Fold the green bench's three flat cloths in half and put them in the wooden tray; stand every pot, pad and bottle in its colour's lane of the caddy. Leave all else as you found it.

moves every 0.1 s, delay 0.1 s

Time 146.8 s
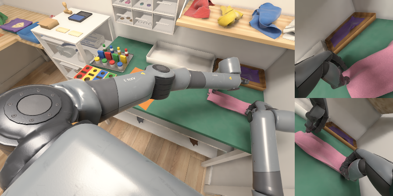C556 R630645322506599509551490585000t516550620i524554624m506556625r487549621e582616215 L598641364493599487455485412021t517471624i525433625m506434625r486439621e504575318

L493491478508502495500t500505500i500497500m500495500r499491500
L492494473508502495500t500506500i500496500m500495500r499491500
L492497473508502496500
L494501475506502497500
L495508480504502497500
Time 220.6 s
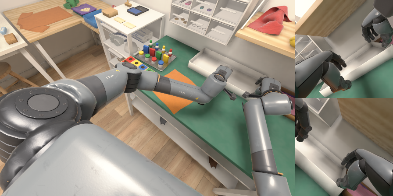C556 R641627349528587541548450572043t516517623i526577624m506577625r485576621e587611228 L600626366531587539447550432043t517483623i526423625m506423624r485423621e483583326

R501500500
hold
hold
R492499500499500500500 L494499502499500501500
R484497499498501501500t500499500i500501500m500501500r500501500 L487497505498501501500t500501500i500499500m500499500r500499500
R473496499497501502500 L478496509497501502500
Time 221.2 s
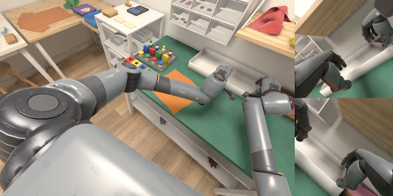C556 R639627349528587540549451572043t516517623i526577624m506577625r485576621e586611228 L598626366530587539446549431043t517483623i526423625m506423624r485423621e479582328

R464495500496501503500 L471495512496501503500
R458495500495502504500 L466495513496502504500t500501500e468488513
R455495500495503504500t500499500r500501500e484505505 L464495513495502504500i500499500m500499500e466485513
R454497500495503504500e493502504 L462497514495502504500e466485511
R454498500494503504500i500501500m500501500r500501500e497500506 L462498514495503505500t500501500r500499500
